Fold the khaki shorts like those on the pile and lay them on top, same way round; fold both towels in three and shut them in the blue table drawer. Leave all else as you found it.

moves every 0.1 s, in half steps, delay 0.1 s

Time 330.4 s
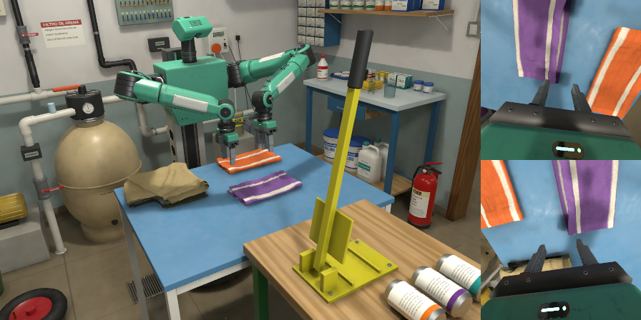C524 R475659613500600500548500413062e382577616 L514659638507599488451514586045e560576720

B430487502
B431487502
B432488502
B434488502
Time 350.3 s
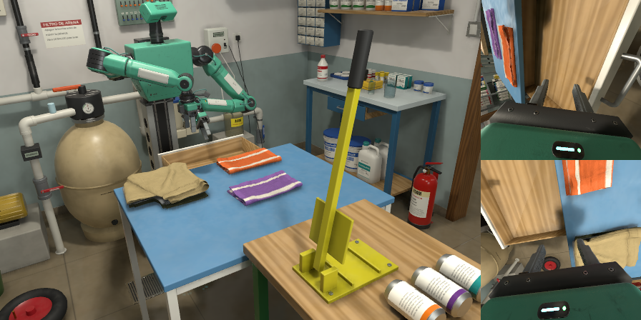C524 R435644667500600500548500412065e344561669 L444684747533573440465569564050e498664835

R521510492500502500500 L554478444518500511500e537470452
R525510493 L557474448521500512500e539466449
R527510492 L557468452521498512500
R529512494 L558466455518498511505
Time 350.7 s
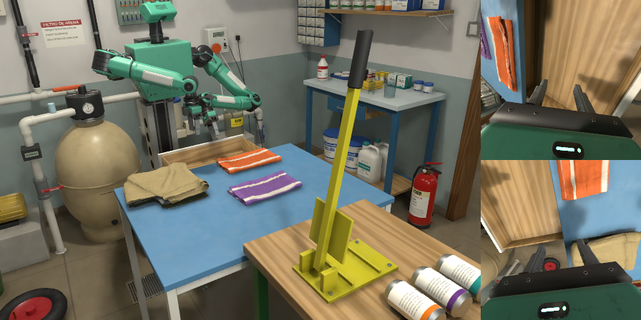C524 R440647665500600500548500412065e349564669 L456679735527583451461556573054e506658825

R531512494 L561464457518500511500
R533512493 L559464457518500511500
R535514493 L561464457518500509500
R536516495 L561466457516500509505
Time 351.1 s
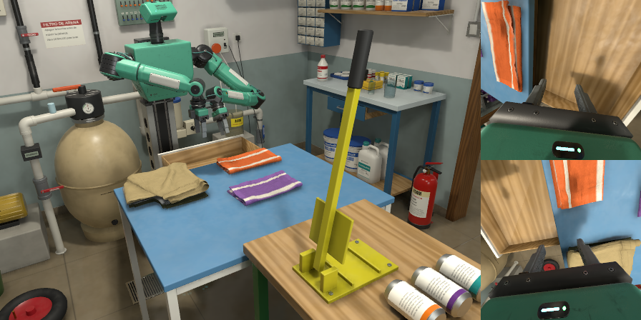C524 R448650663500600500548500412065e359568671 L471671724520592465456540581059e513650815

R538514494 L561468457517500511500
R538514494 L560472455518500511500
R536518495 L562480453520500510500
R536518495 L559488449518500509500
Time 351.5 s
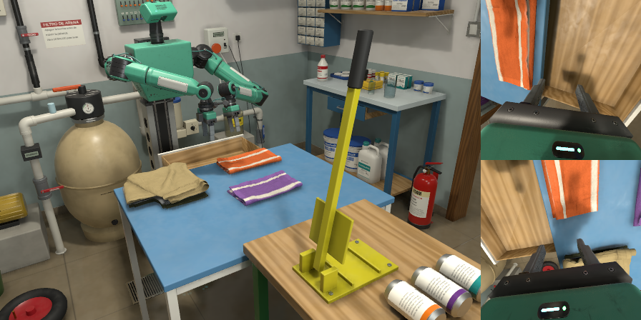C524 R457654662500600500548500412065e367573673 L485666714512597478454525585064e516643806

R536520495 L561492447514498507500
R536520495 L560496443511500506503
R536522497 L560500443511500504500
R536524497 L557502441509500504500
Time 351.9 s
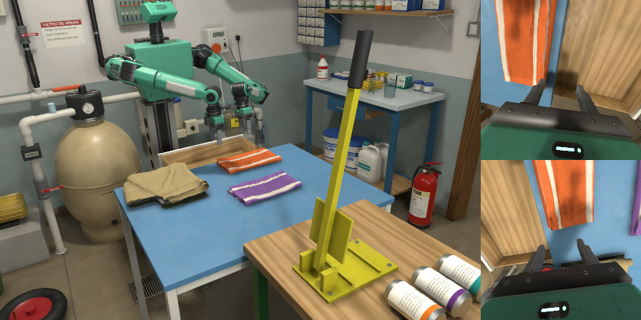C524 R464658661500600500548501412065e374577676 L497665703507599487453515587064e516640798

R536526497 L557504441509500504500
R536526497 L555504442509500504500
R536526499 L555506440511500504500
R535526499 L551510441511500504500
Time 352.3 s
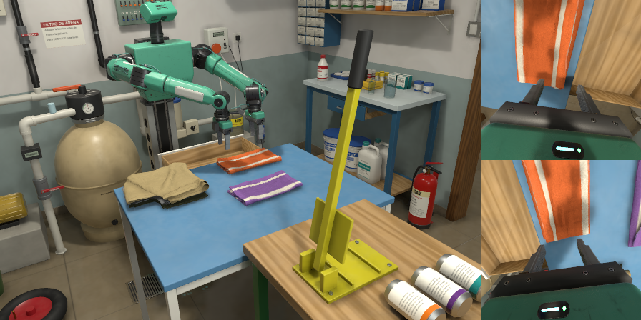C524 R474665660500600501548501412065e386586683 L511667689502600496453505588067e513632782

R526522499 L539510453507500503500
R516514501 L526508468504500501500
R505506503 L511502485
R498498502
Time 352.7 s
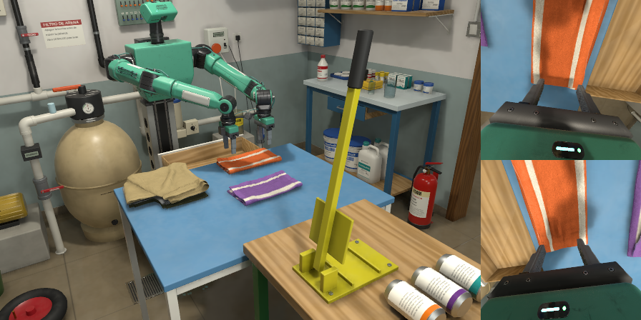C524 R479669660500600500548500412065e392590687 L518669681500600500453500588067e510628773

hold
hold
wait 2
R494498501
hold
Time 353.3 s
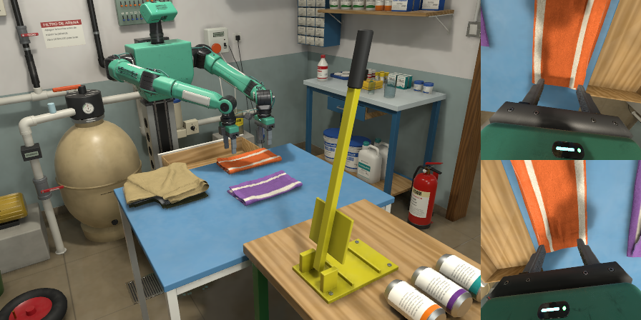C524 R479669660500600500548500412065e392590687 L518669681500600500453500588067e510628773

R494498499
hold
hold
hold
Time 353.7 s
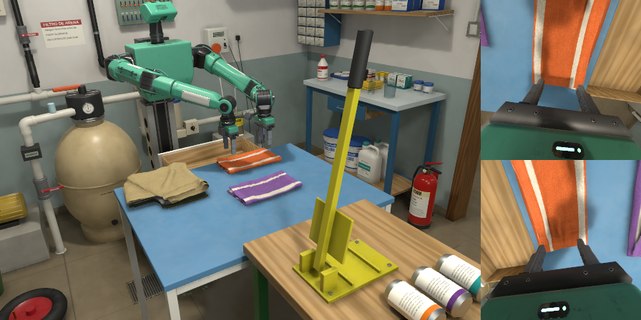C524 R478669659500600500548500412065e391590687 L518669681500600500453500588067e510628773

R496506503 L498508498
R495518503 L499520496500500500497
R493532504 L499532494
R492540502 L499538494
R495542503 L497542496
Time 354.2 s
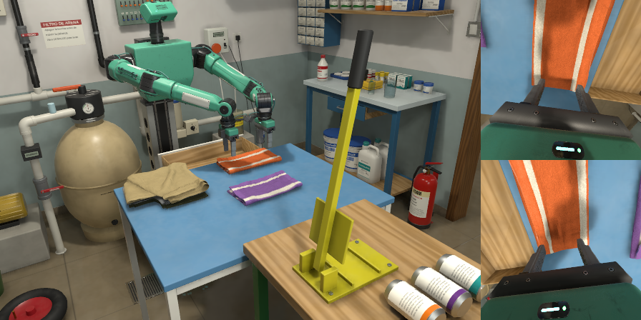C524 R478673659500600500548500412065e391593687 L518673680500600500453500588064e509629773

R495542503 L498542498
R496542503 L498542500
R496540501 L498540500
R496526501 L498524500
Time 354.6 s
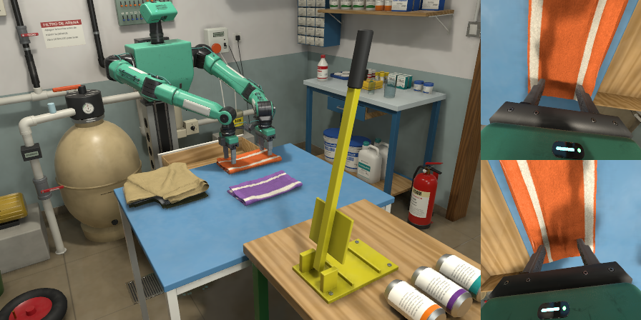C524 R478682660500600500548500412065e393599689 L518683679500600500453500588064e507632772

R494510501 L498508502
R494506501498500500497 L496506503
R496510501500500500508 L496512501
R496508503 L498510500
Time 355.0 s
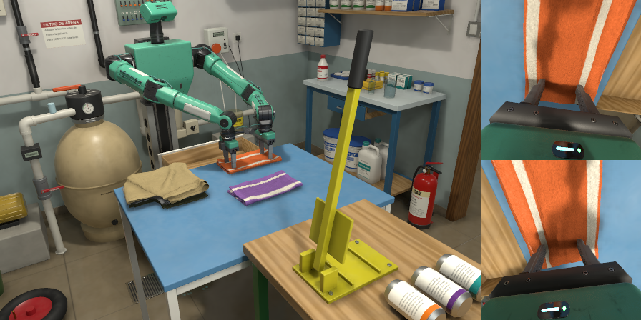C524 R478687659500600500548500412063e394602691 L518686679500600500453500588064e506634772

R496506503
hold
hold
hold
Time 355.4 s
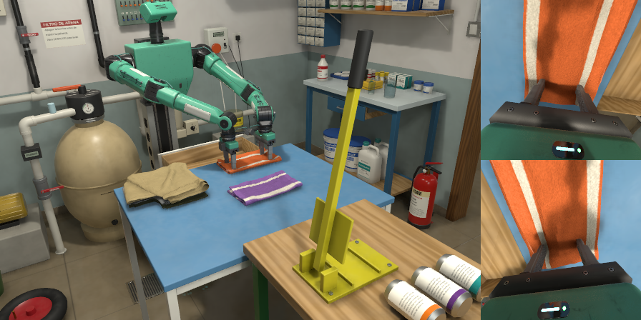C524 R478687660500600500548500412063e394603692 L518687679500600500453500588064e506634772

hold
R496504503500500500496 L498506500500500500495
hold
hold
L496504503
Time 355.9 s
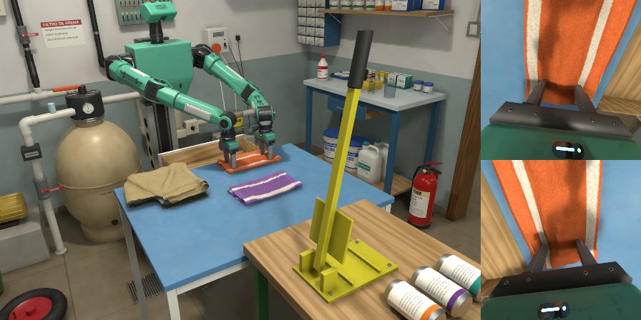C524 R478687660500600500548500412060e394603691 L518687679500600499453501588059e506634772

R496502501500500500495 L496504503502500500495
hold
R496502503500500500497 L498504502500500500497
hold
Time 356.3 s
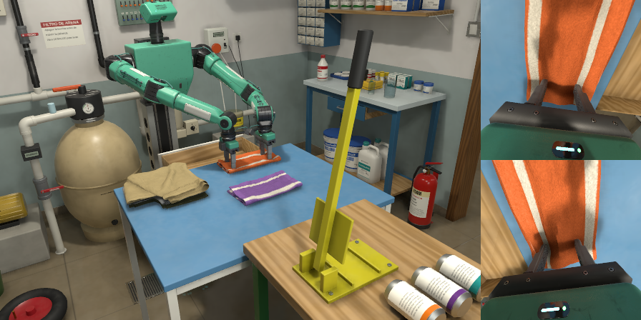C524 R478687659500600500548500412053e394603691 L518687679501600500453500588052e506634772

hold
hold
R496502503502500500495 L496504503502498500495
hold
R496502501500500500497 L498504500500500500497
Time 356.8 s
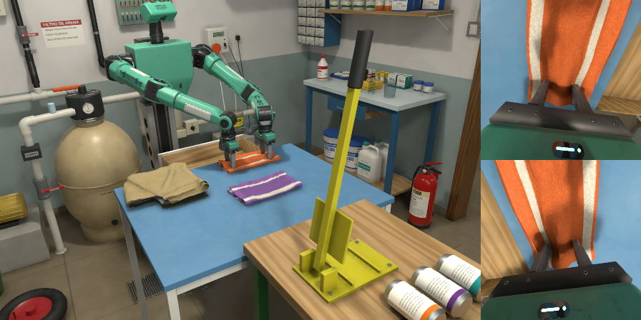C524 R478687660500600500548500412048e394603691 L518687679501600500452500588048e506634772

hold
L496504503
hold
R495504503500500500495 L496504503500500502495
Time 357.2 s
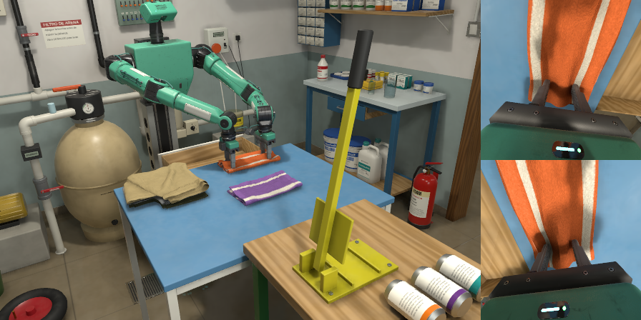C524 R478687659500600500548500412045e395603692 L518687679501600500452501588045e506634772

hold
R496502503500500500497 L498504502502500500497
hold
hold
